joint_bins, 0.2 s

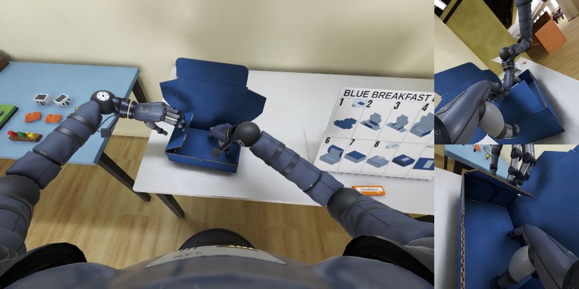R joints 26 22 -51 102 23 -64 17, 492 -17 16, 2 1 -100, 80 60 3, 96, tips 15 -8 123, 21 103 125, 4 104 126, -12 105 122, -28 102 104. L joints 37 42 -43 80 119 -71 -86, 507 146 110, 2 -50 -87, 8 87 -49, 67, tips 15 -6 124, 21 -89 125, 4 -87 125, -12 -87 122, -28 -89 109. Torso joints 719. Base. Head -1 58. Camera 117 -2 636, 53 -1 -85, -2 -100 0

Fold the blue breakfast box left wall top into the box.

128 128 128 128 128 128 128 252 128 128 128 128 128 128 127 129 127 128 128 128 128 128 128 128 128 128 128 128 128 128 174 128 128 128 128 130 128 128 128 128 128 128 128 128 128 128 128 128 128 128 128 128
